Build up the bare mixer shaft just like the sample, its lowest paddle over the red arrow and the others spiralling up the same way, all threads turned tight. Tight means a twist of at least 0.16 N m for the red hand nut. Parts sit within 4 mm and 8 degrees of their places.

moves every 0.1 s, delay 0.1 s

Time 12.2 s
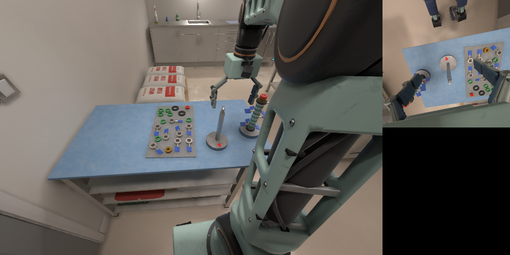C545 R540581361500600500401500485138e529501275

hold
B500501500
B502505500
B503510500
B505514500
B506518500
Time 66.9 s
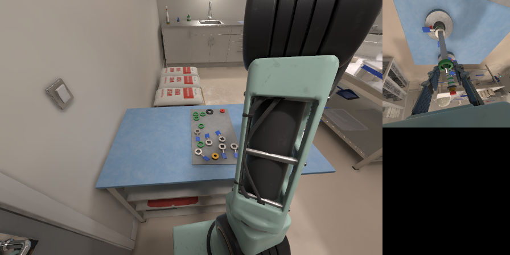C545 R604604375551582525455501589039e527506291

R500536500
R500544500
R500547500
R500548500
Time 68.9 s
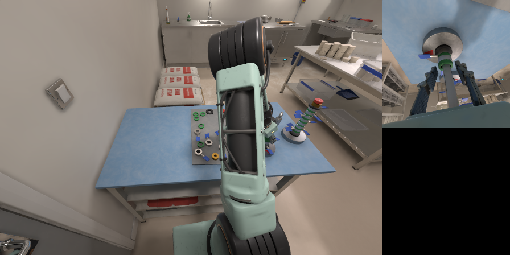C545 R604643375551582525455500589053e523522318

R480483491
R472479489500499500500
R465485493500495500500
R461496499499491500500
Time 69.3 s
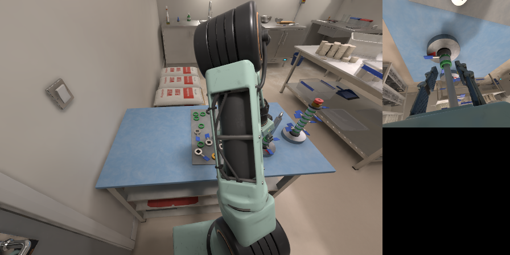C545 R594636371551582527453500589053e516516310

R457507505499487500500
R456514509500484500500
R455516510500483501500
R454516510500483501500
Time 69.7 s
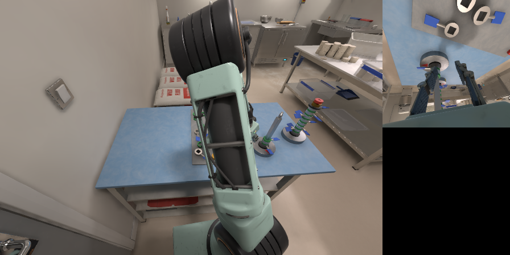C545 R577638372545582535438500579053e508515304

R454516511500482500500
R455516511500482500500
R457516510500484501500
R462514508500486501500
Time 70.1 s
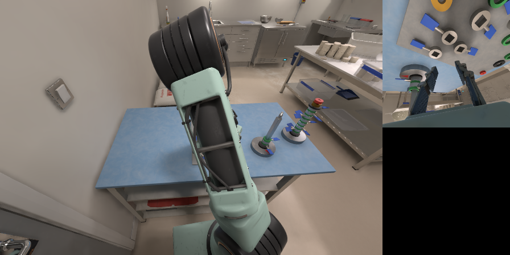C545 R555646378533582547418500557053e500518304

R472510506500489501500e491506502
R482506504500493501500e494503502
R491503502500496500500e499501501
Re502500501
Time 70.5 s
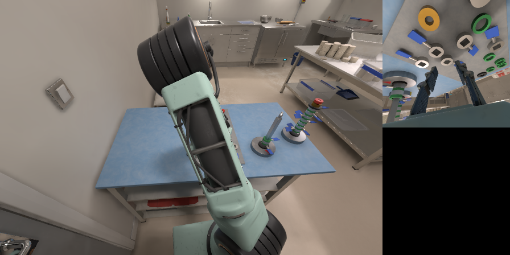C545 R544650380526582551411500545053e496520305

hold
hold
hold
hold
R502504503
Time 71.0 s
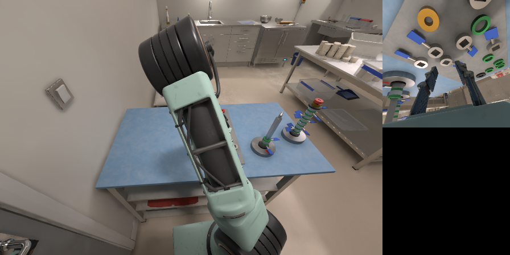C545 R544650380526582551410500545053e496520305

R503509506
R504515509
R505517510e498516519
R505515510500500501500e499514517
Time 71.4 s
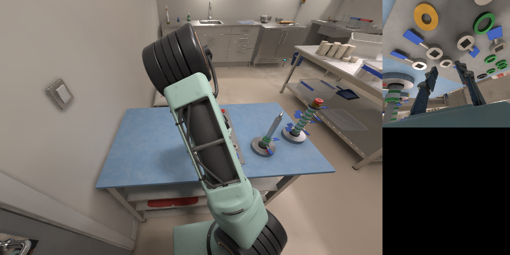C545 R545654382526582551411500545053e496524310

R504512507
R503509506
R502507504
hold
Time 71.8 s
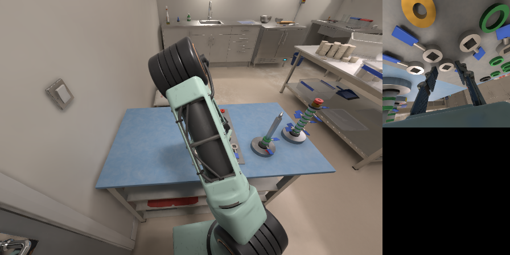C545 R547660386525582551411500545053e495529316

hold
R500500500500500500482
hold
hold
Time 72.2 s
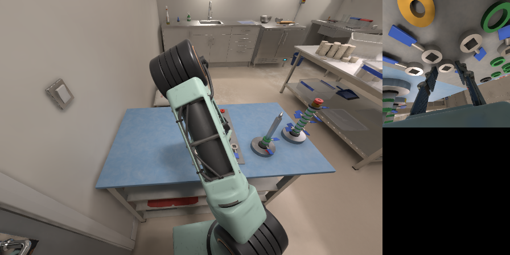C545 R547661386525582551411500545052e495530317

hold
R500498500
R500492500
R501483500
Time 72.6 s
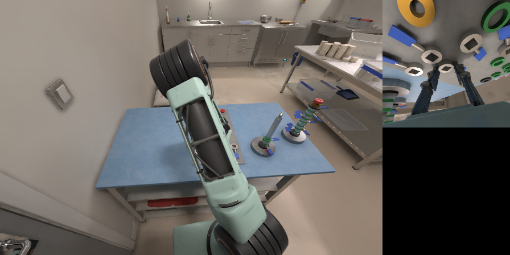C545 R547661386525582551411500545041e496530317

R504470500500500500490
R509458499
R518452497500501500500
R525454496500502500500
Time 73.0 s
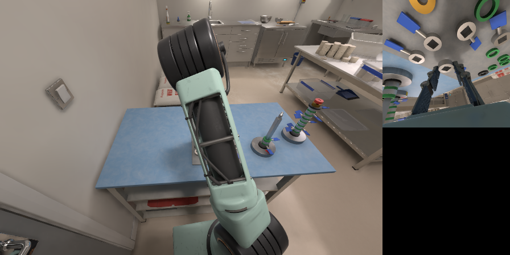C545 R549648386525582551411500545041e504519308

R529455496500502500500
R530454497500502500500
R530453497
R530454496501502500500
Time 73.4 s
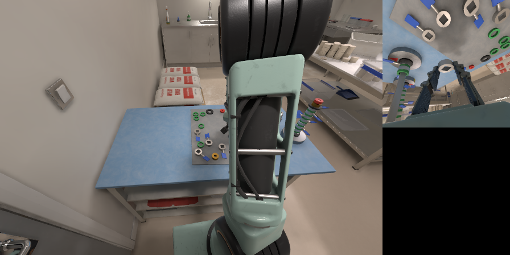C545 R561628385526583550412500547041e523507293

R530454496501502500500
R529455496500502499500
R530455496500502499500
R531457496500502500500
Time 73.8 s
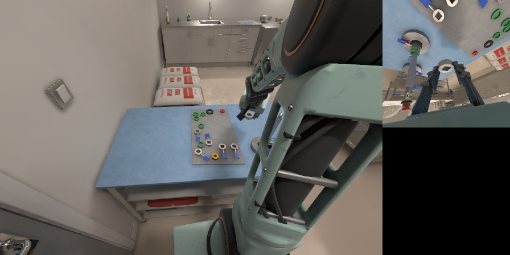C545 R574608383528582549413500549041e533502278

R536463493500502500500
R541470489500502499500
R544481486501502499500
R543491485501502500500
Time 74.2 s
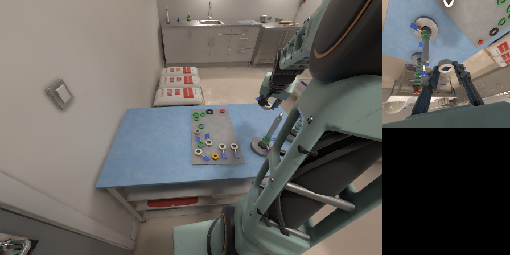C545 R589591379529583548414500552041e535501272

R533497488
R521499492500501499500
R510499496
hold
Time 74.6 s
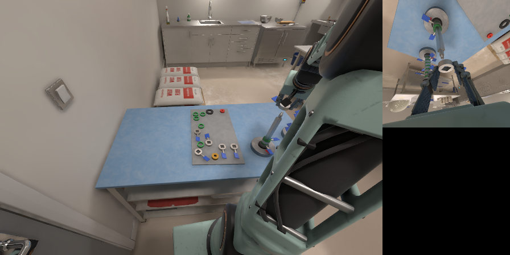C545 R603589374530582548415499553041e537501272

hold
hold
R500505500
R500510500
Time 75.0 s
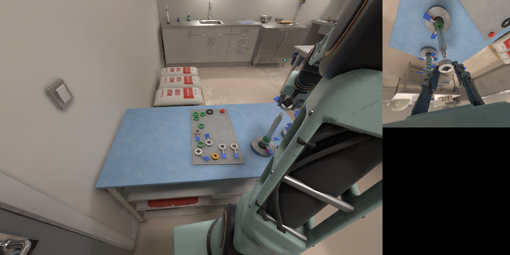C545 R604589374530582548415500553041e537501272

R500514500
R499515499
R499515499500501501500
R500514500
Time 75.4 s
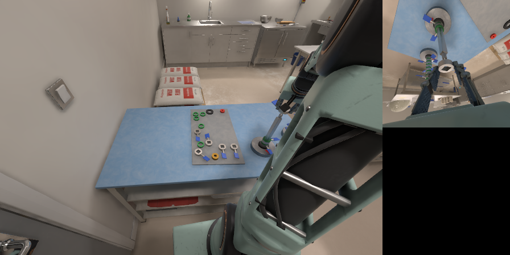C545 R604594374530582548415500553041e537501274

R500515500
R500515499
R500515499
R500516499
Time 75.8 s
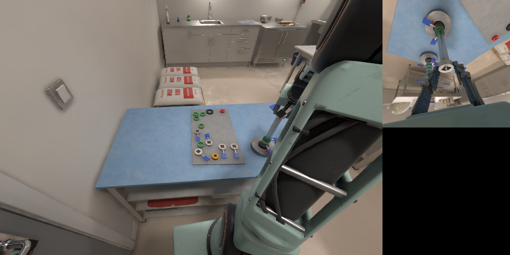C545 R604601374530582548416499554041e539502277

R500523500
R500533500
R500541500
R500545500
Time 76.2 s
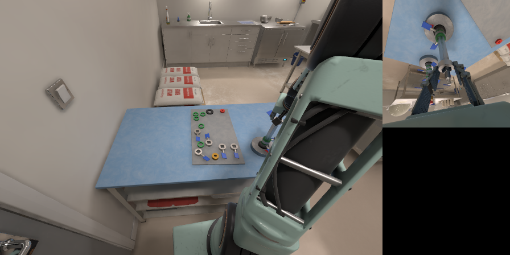C545 R604612374530582548416499554041e541504283

R500546499
R500544499
R500535500
R500525499
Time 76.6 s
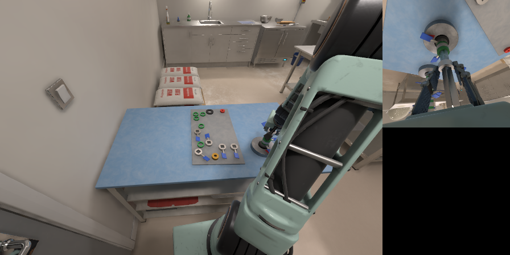C545 R604630374530582548416499554041e551508292

R500515499
R500510500
R500505500
hold
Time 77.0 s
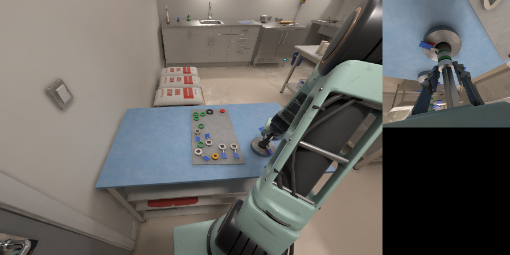C545 R604640374530582548416499554041e558512295

hold
R500500500500500500512
hold
hold
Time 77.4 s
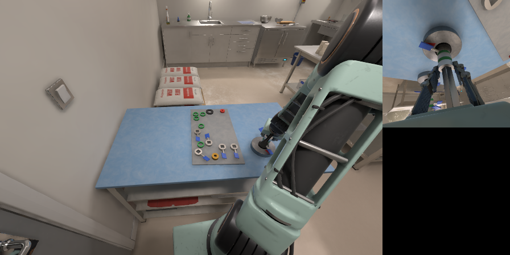C545 R604641374530582548416499554044e558512295

hold
R498498497
R495494493
R490486486
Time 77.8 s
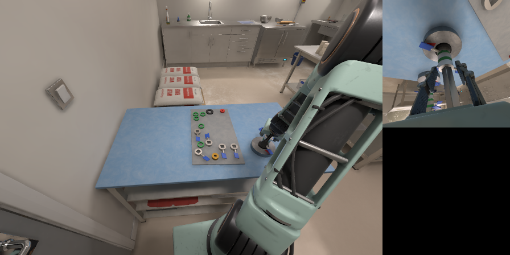C545 R604640374530582548416499554053e558512295

R484479479
R477480483499498499500
R470490496499495500500
R465500510499493500500
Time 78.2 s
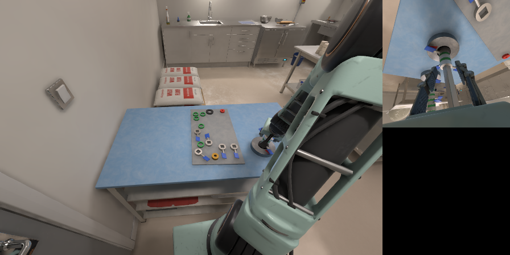C545 R599634367530582548416499554053e549506287

R460508520500491500500
R455511526500490500500
R454512527500490500500
R454511527500489500500
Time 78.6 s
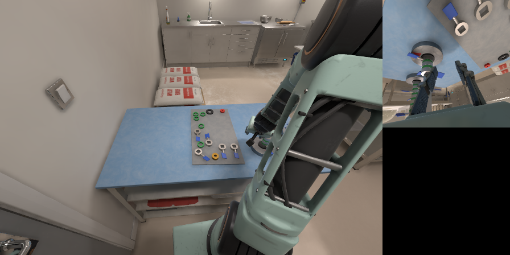C545 R580635374524582552409500542053e544506290

R454512527500489501500
R455511527500489501500
R455511527500489500500
R453511527501489500500
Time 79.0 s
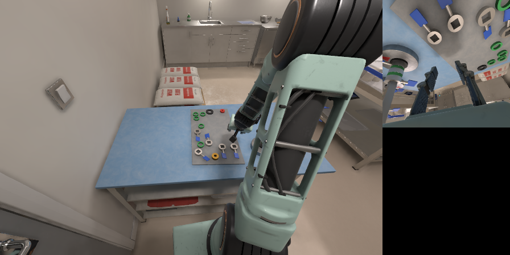C545 R560640385515583554404500527053e540510299

R455511526501490500500
R455511526500490501500
R454511527500489501500
R456511526500489500500
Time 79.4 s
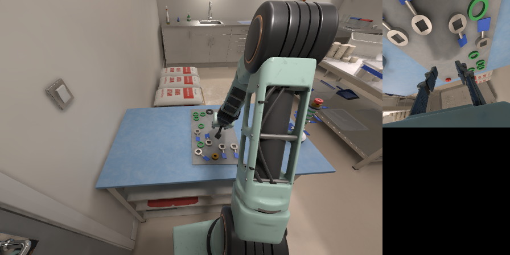C545 R542645396508582556401500513053e534515309

R458510525501490500500
R465508521501492501500
R477505514500494501500
R487502507
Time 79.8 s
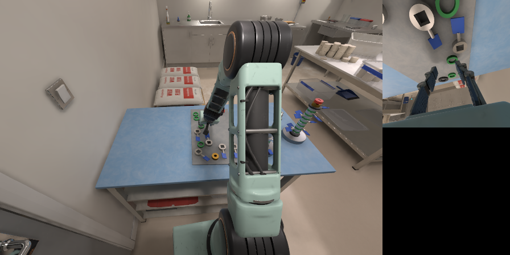C545 R521650408498582557400500497053e528521317

R495501503501499500500
hold
hold
hold
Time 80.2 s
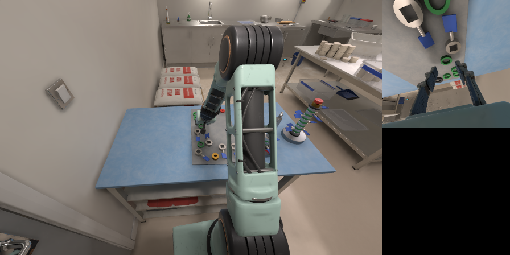C545 R518651410496582557400500494053e527522319

R500504503
R500508506
R499514510
R499517512
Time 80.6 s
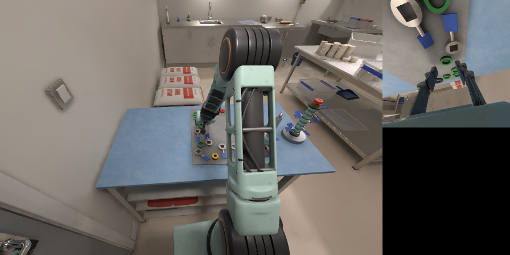C545 R518652411496582557400500494053e528524320

R499516511500499500500
R500512508
R500508506
R499506505
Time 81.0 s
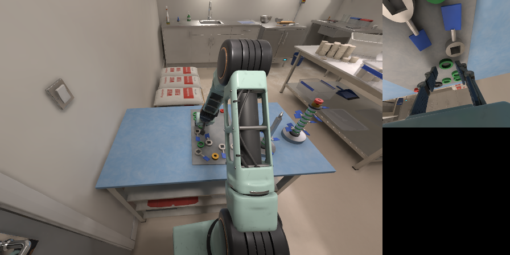C545 R518659416496582557400500493053e528529326

hold
R500501501
hold
R500500500500500500480
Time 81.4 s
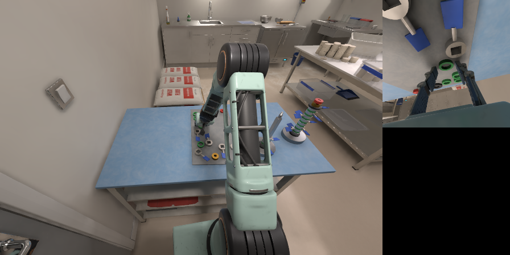C545 R517661417496582557400500493053e528531328

hold
hold
hold
hold
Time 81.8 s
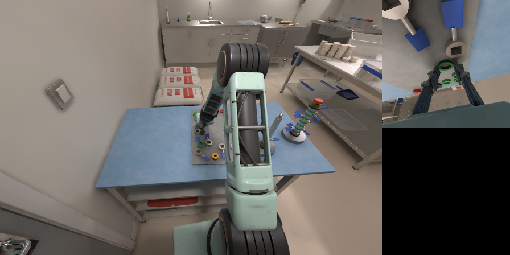C545 R517661417496582557400500493040e528531328

hold
R499496500
R499489500500500500490
R503477499
R510465495
R519461490
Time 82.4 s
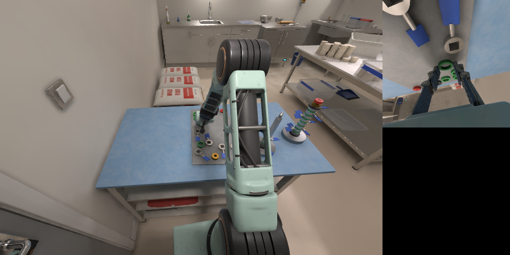C545 R517657417496582557400500493040e527528325

R530463485
R537466482500499500500
R538468480
R538468480
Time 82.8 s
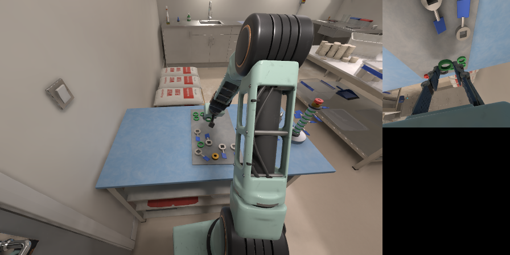C545 R529639411496582557400500493039e535517312

R538468481500499500500e519484466
R538468481
R538467480499499500500
R539468480499499500500
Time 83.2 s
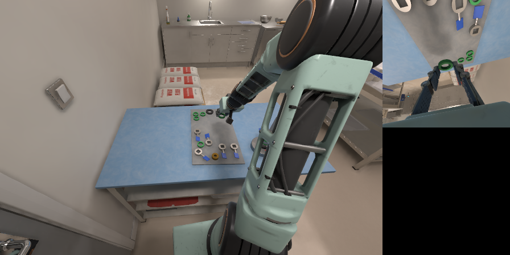C545 R546624402495582558400500491039e544509296

R539468481
R539468481500499500500
R537468480
R539468480500499500500
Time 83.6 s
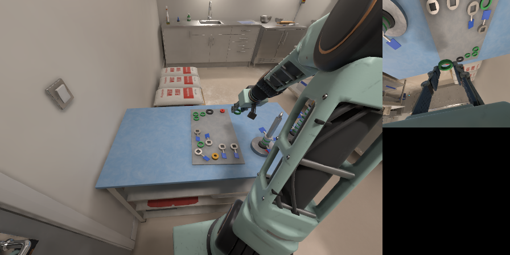C545 R561612394494582557401500490039e546504283

R539468481
R540471482
R543474481499499500500
R545481481
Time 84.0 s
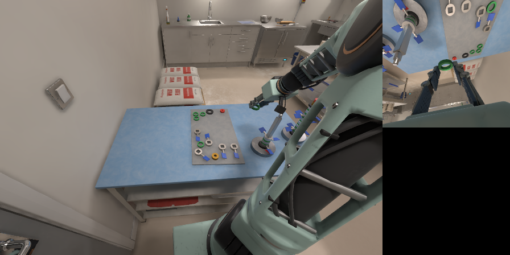C545 R578597386493582557401500488039e545503276

R546490482
R539496486
R526499491
R515500495500500500500
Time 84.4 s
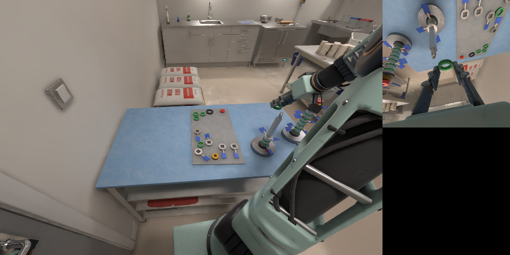C545 R598590378492582556401499487039e550503276

hold
hold
hold
hold
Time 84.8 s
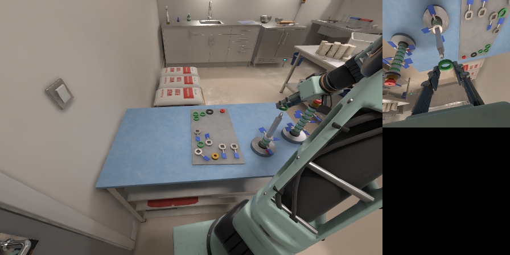C545 R603590376492582557401499487039e552504276

R503505497500500499500
R505510494
R504513495
R502515498
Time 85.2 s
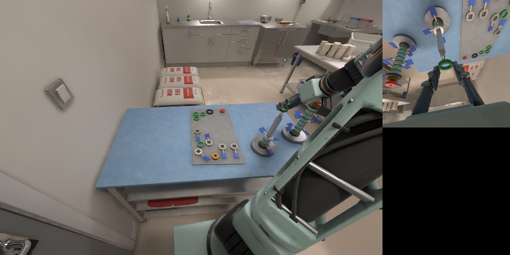C545 R604592375493582557401500487039e552504276

R500516500
R500515500
R500515500
R500516500
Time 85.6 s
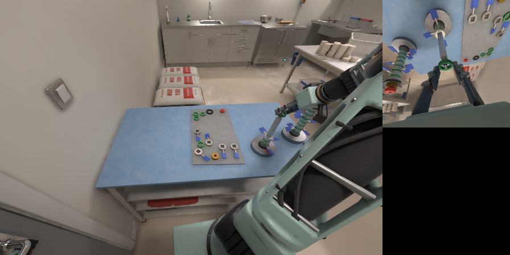C545 R605599374493582557401500487039e554505277

R500519500
R500523500
R500533500
R501542500
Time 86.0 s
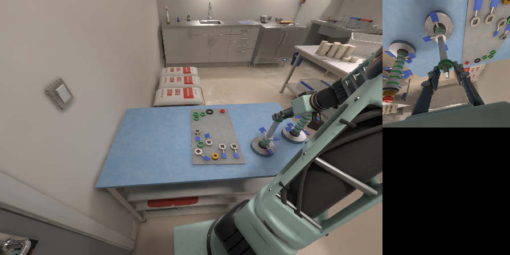C545 R605607374492582557401500487039e558506279

R500548500
R500546500
R500538499
R500527499
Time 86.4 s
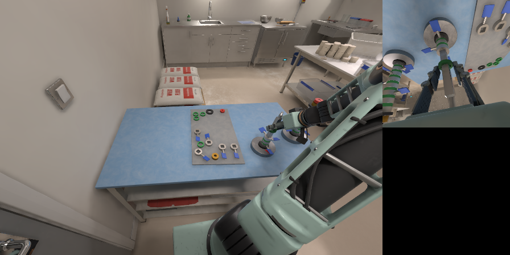C545 R605627375493582557401500487039e568512284

R500517500
R500512500
R500506500
hold
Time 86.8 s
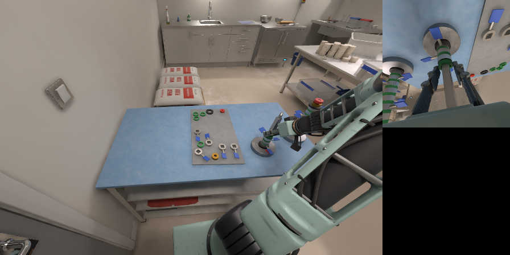C545 R605635374493582557401500487039e574515286

hold
R500501500500500500513
hold
R500500500
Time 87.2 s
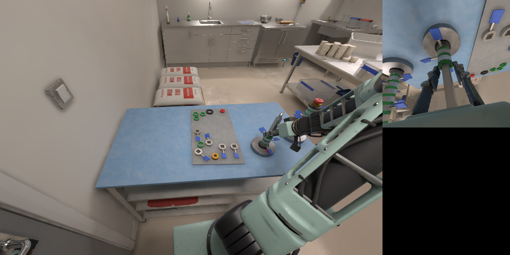C545 R605636374493582557401500487040e574516286

hold
R500499499
R501496495
R501491489
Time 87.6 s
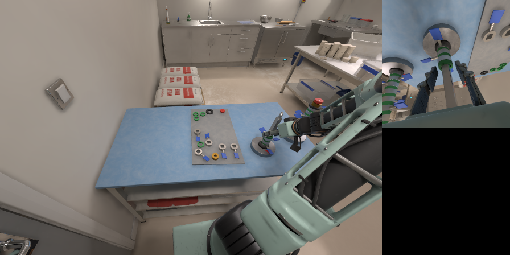C545 R605636374493582557401500487053e574515285

R502483479
R500477471500499500500
R492480469500496500500
R483489473500493500500
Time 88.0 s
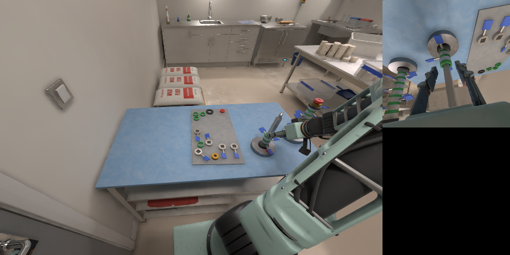C545 R605628364493582557401501486053e568511279

R474501482500491501500
R468511493500489501500
R464522504499487500500
R463528511499487500500
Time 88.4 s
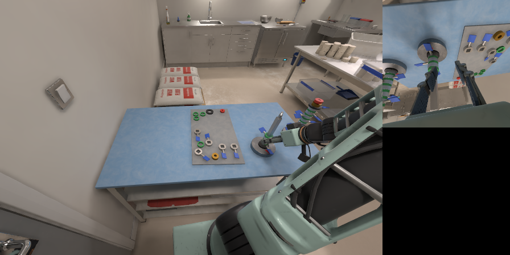C545 R595629358485581556403500474053e564508275

R462531514500487501500
R462530514500487501500
R465528514500487500500
R469525513500489499500
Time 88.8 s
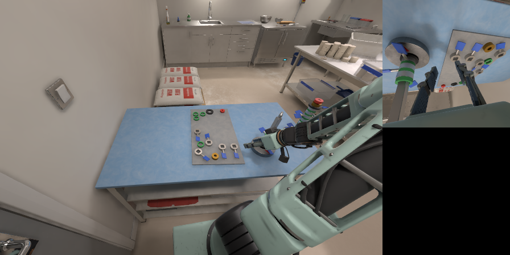C545 R576643364473582551411500454053e572513281

R478518509500492500500
R485511505500495500500
R493505502500498500500
hold
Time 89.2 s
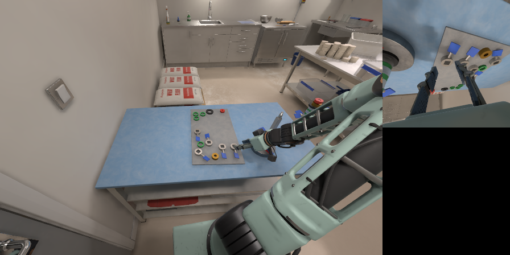C545 R568650367468582548417500444053e578519287

hold
hold
hold
R499504502
R497508505
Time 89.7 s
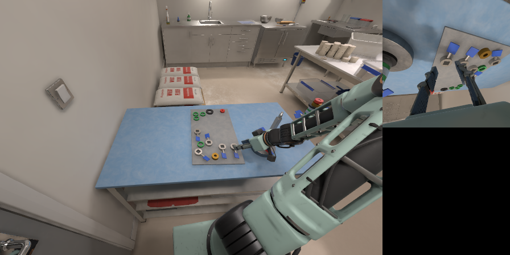C545 R568650367468582548417500444053e579519288

R495513509
R493516511
R493515510
R495511507
